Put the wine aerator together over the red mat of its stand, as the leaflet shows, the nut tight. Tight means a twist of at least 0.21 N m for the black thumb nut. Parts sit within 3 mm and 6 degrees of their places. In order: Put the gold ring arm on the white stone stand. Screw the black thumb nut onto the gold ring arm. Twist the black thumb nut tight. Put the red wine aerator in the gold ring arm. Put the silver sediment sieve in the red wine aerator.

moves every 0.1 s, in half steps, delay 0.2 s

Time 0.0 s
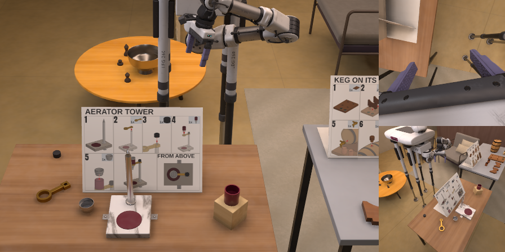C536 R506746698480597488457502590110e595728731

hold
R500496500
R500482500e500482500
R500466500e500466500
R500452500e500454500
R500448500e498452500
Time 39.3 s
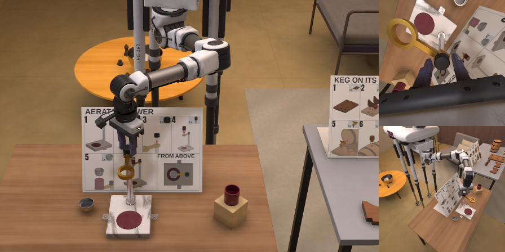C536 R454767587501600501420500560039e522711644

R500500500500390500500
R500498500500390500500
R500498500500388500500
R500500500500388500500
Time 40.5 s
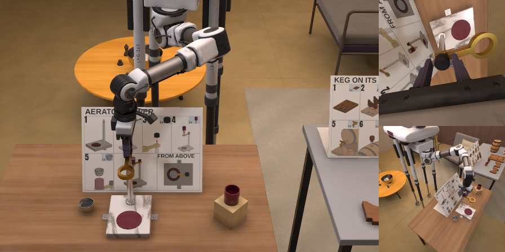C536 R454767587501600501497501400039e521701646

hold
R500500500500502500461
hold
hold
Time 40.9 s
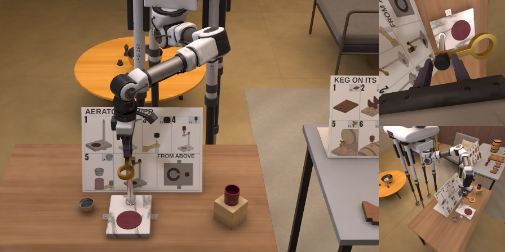C536 R454767587500600501498501400039e521701646

hold
hold
hold
hold
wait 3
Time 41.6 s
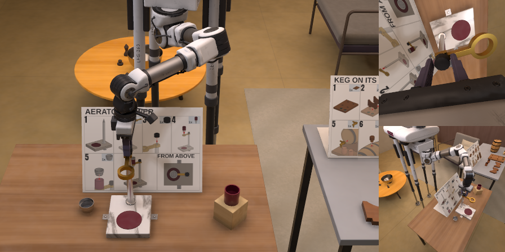C536 R454767587500600501497501400029e521701646

R500500500500510500500
R500500500500548500500
R500500500500588500500
R500500502500608500500
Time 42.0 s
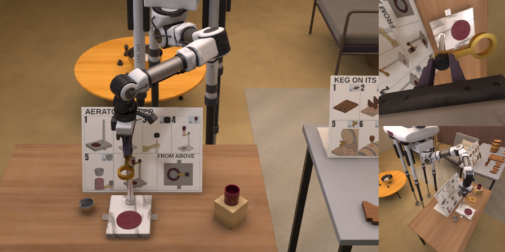C536 R454767587500600501495501400028e521701646

R500500502500610500500
R500500502500610500500
R502500502500612500500
R502500502500612500500
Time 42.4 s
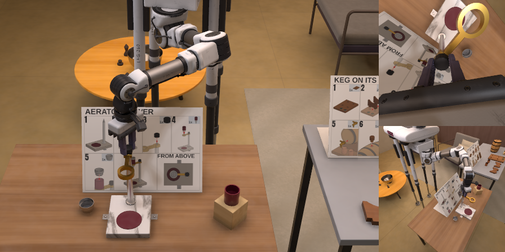C536 R454767586501600501431501427028e521705645

R502500502500612500500
R502500502500610500500
R502502502500610500500
R502502502502612500500
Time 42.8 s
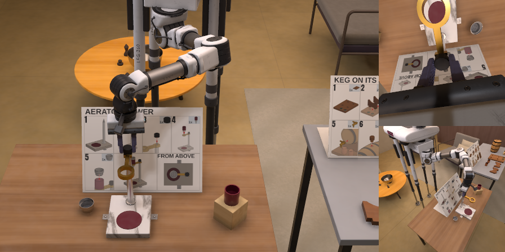C536 R454767586501600500400501499028e522708644

R502502502502612500500
R504502503500612500500
R504502503502610500500
R504502503502610500500
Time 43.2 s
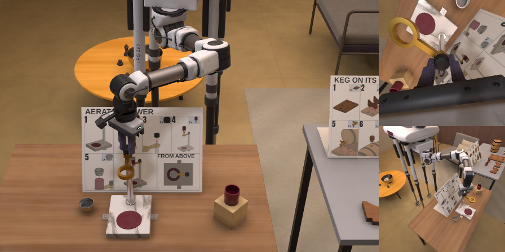C536 R454767586501600500430500572028e523712644

R504502503502612500500
R504502503502612500500
R504502501500610500500
R504502501500610500500
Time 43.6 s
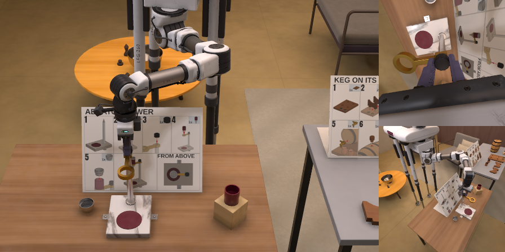C536 R454767587500600500504500600028e523714643

R504502501500612498500
R504502501500612500500
R504502501500610500500
R504502501500610498500
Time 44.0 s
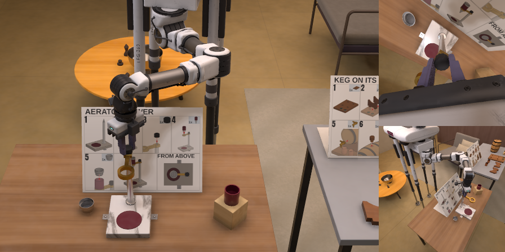C536 R454767587500600500575500566028e523717643

R504502501500612500500e500514498
R502502500500612500500
R502502500500600500500
R502502500500562500500
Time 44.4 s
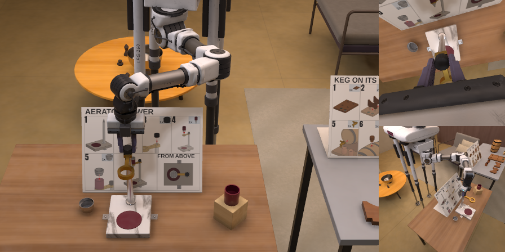C536 R454767587500600500600500492028e523719643

hold
hold
R502502500500500500511
hold
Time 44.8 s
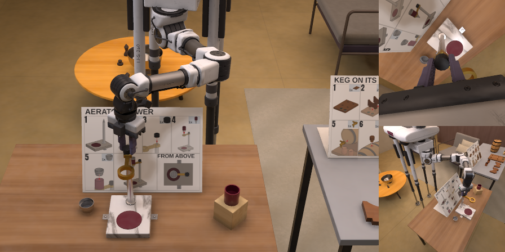C536 R454767587500600500585500447028e523720642

hold
hold
R500500500500498500500
R500500500500470500500
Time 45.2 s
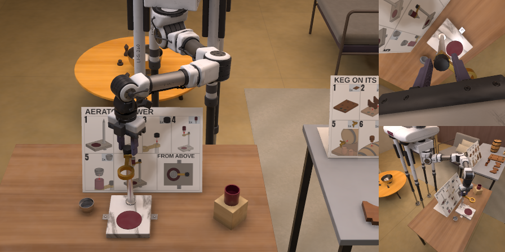C536 R454768587500600501585500447039e523720643

R500500500500428500500
R500500500500400498500
R500500500500390498500
R498500500500390500500
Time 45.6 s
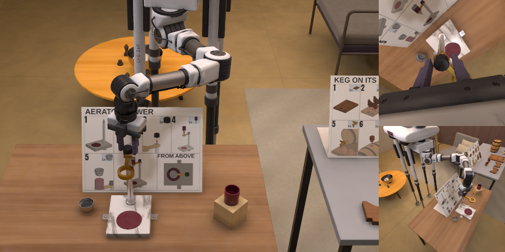C536 R454768587500600500595500468039e523720643

R500500500500390500500e500498500
R500500500500388500500
R500500500500388500500
R500500500498390500500
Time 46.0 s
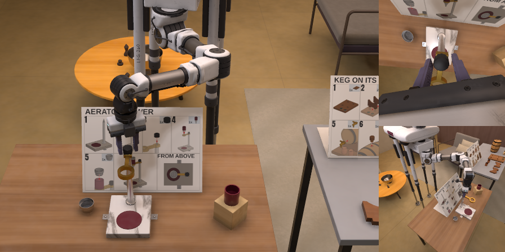C536 R454768587501600501589499546039e523718643

R500500500498390500500
R500498500500390500500
R500498500500388500500
R500500500500388500500
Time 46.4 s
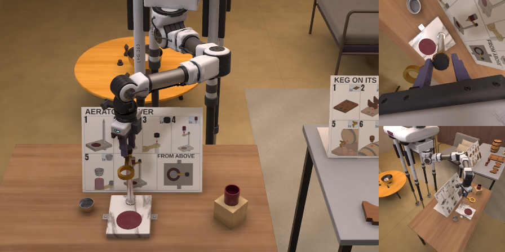C536 R454768587501600500529499596039e523716643

R500500500500390500500
R500500500500390500500
R500500500500390500500
R500500500500388500500
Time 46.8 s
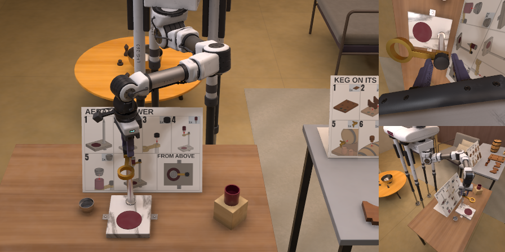C536 R454768587501600501451500587039e523713644

R500500500498388500500
R500500500498390500500e498488502
R500500500500390500500
R500500500500388500500
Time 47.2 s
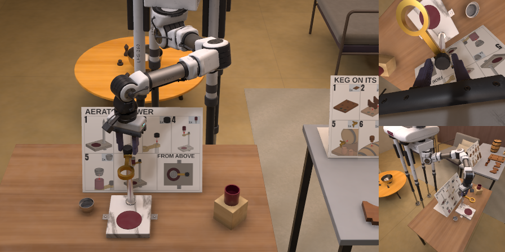C536 R454768587500600501403500524039e523710644

R498498500500388500500
R500500500500390500500
R500500500500390500500
R500500500500390500500
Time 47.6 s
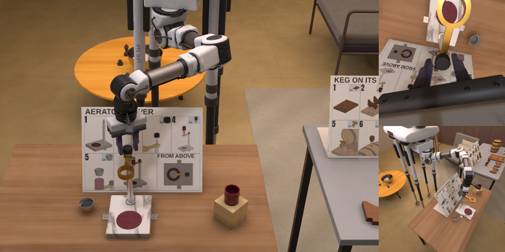C536 R454768587501600501415501447039e522707645

R500498500500390500500
R500500500500416500500
R500500500500460500500
hold
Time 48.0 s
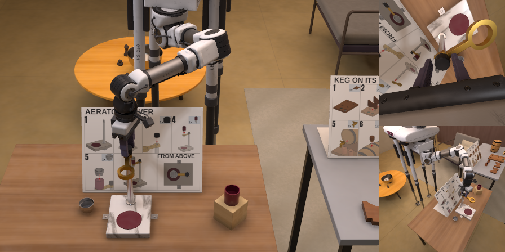C536 R454767587500600500479501402039e521702646

hold
R500500500500500500461
hold
hold
hold
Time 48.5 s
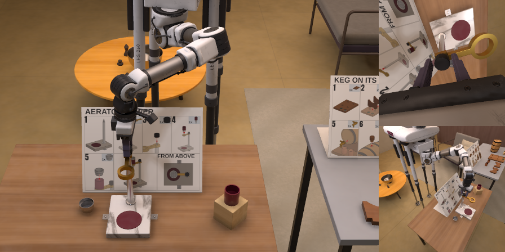C536 R454767587500600500497500400039e521701646

hold
hold
R500500500500510500500
R500500502500550500500
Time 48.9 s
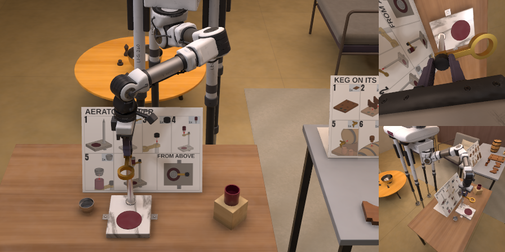C536 R454767587500600500497500400028e521701646

R500500502500590500500
R500500502500608500500e505528493
R500500502500610500500
R500500502500612500500
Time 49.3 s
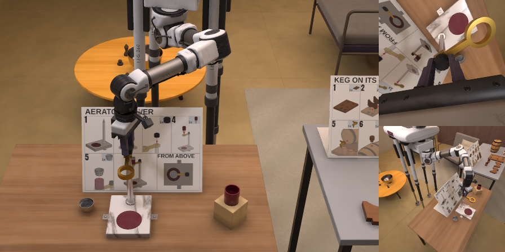C536 R454767587500600500456500410028e521703646

R502502502500612500500
R502502502500612500500
R502502502500612500500
R502502502500612500500
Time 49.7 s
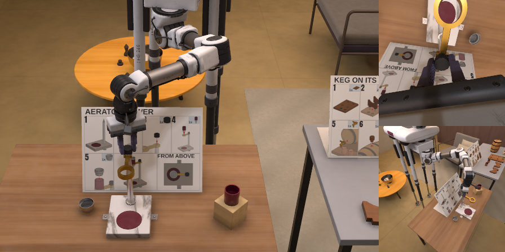C536 R454767586500600500405500470028e522708645

R502502502500612500500
R502502502500612500500
R504502503500612500500
R504502503500612500500
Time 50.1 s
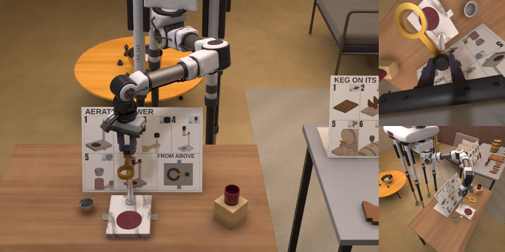C536 R454767586500600500412500548028e522711644

R504502503500612500500
R504502503500612500500
R504502503500610500500
R504502503500610500500
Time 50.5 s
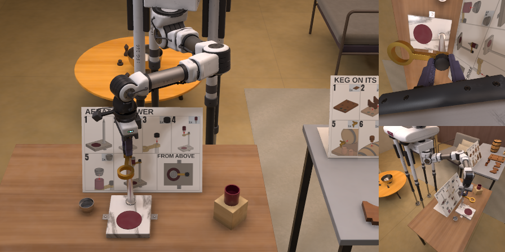C536 R454767586500600500474500596028e523714643

R504502501500612500500
R504502501500612500500
R504502501500612500500
R504502501500612500500
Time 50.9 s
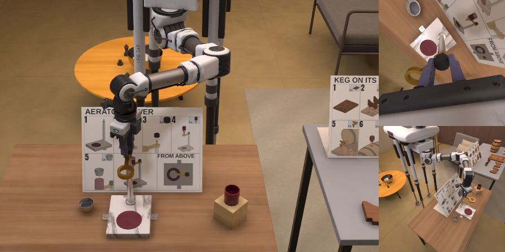C536 R454768587500600500551499586028e523716643

R504502501500612500500
R504502501500612500500
R504502501500612500500
R502502500500612500500
